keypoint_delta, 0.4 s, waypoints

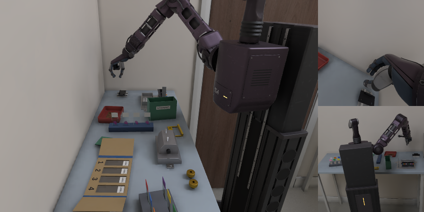R -209 330 1111, -5 100 0, -99 -5 12, 19, tips 12 24 104, 20 55 105, 5 55 105, -8 34 56, -18 33 50. Base. Camera 476, 1 41 91, 100 -3 0

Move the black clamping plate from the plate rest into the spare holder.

R486519589516499498507503502t500500500i500500500m500500500r500501500l500500500 B500500500
